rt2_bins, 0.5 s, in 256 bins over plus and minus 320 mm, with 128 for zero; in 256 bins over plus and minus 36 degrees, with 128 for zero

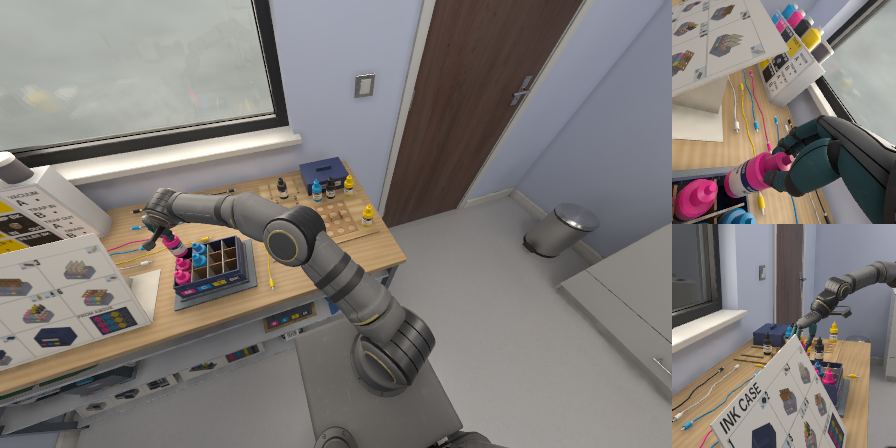R 535 465 188, 10 10 -99, 71 69 14, 15, tips 13 25 105, 20 54 105, 6 52 105. Base. Camera 12 135 711, 59 -21 -78, -33 -94 0

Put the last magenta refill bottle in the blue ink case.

0 129 128 121 114 131 128 254 128 128 128 128 128 128 128 128 128 128 128 128
